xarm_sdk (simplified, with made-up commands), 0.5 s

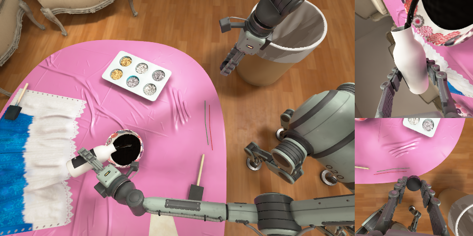R 546 207 237, 18 16 -97, 54 -84 -4, 35. L 623 749 135, 90 29 -31, -38 24 -89, 55. Camera 361 547 732, 28 -19 -94, -63 -77 -4
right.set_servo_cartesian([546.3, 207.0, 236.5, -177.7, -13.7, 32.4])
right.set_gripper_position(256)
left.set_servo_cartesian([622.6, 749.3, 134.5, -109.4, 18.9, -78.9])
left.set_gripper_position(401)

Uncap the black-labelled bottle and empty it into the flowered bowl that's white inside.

right.set_servo_cartesian([546.3, 206.9, 236.6, -177.7, -13.7, 32.4])
right.set_gripper_position(176)
left.set_servo_cartesian([629.9, 738.7, 144.6, -111.0, 30.5, -83.5])
left.set_gripper_position(330)
